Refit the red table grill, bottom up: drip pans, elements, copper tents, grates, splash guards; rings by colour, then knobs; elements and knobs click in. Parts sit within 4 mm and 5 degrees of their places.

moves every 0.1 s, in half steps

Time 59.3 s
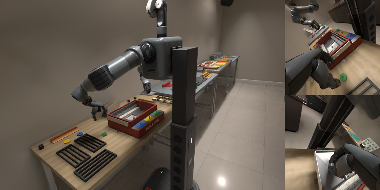C519 R506611586505600498520498402007t517536623i525561624m506558625r486542556e582566618 L422623494501600499434500425054t516488624i527418625m506418625r487460566e455537418

R425528429495508496500
R432542437497506498500
R449558452498504499500
R470578470
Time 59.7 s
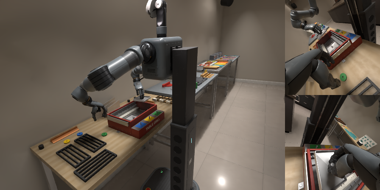C519 R493618574508600496515495401007t517536623i525561624m506558625r486542556e568574613 L422623494501600499434500425054t516488624i527418625m506418625r487460566e455537418

R488594489
R498592499
R502576501
R502550501
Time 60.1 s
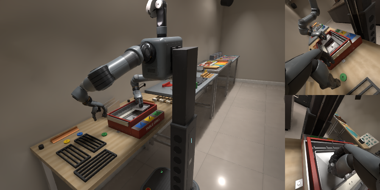C519 R490638571508600496515495401007t517536623i525561624m506558625r486542556e565578609 L422623494501600499434500425054t516488624i527418625m506418625r487460566e455537418

R502522501
hold
hold
hold
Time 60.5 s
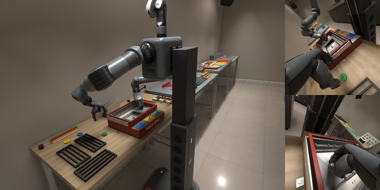C519 R490641571507600496515495401007t517536623i525561624m506558625r486542556e565578609 L422623494501600499434500425054t516488624i527418625m506418625r487460566e455537418

hold
R497498500494500498500
R494500501492500497500t502511497
R498508503494500498500
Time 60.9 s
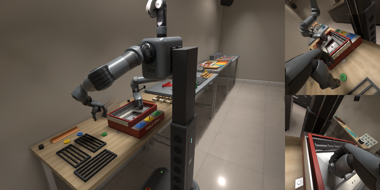C519 R490642571508599492515491401007t517536623i525561624m506558625r486542556e564578609 L422623494501600499434500425054t516488624i527418625m506418625r487460566e455537418

R505514504
R506516505
R504516505
R495512506504500498500
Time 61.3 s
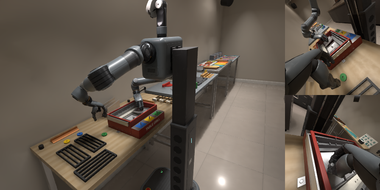C519 R491645572509599492515490402007t517536624i525561624m506558624r486542556e564579608 L422623494501600499434500425054t516488624i527418625m506418625r487460566e455537418

R488506509508500496500
R489506504514500495500
R498512499518500496500
R502516494519500502500
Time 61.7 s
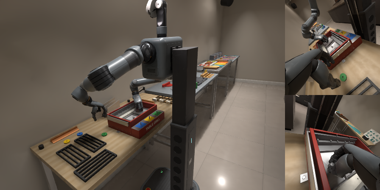C519 R490647573512599502515501401006t518537623i525562624m506558624r486542556e561579608 L422623494501600499434500425054t516488624i527418625m506418625r487460566e455537418

R503518492515498504500
R500512490508498503500
R497506488
R499506494492502507500
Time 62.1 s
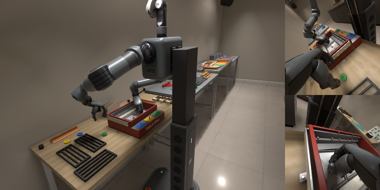C519 R489650571509599507516506401006t518536624i525561624m506557624r486542556e561580607 L422623494501600499434500425054t516488624i527418625m506418625r487460566e455537418

R503510502483502512500
R504510505483500512500
R504508505488500509500
R502506504
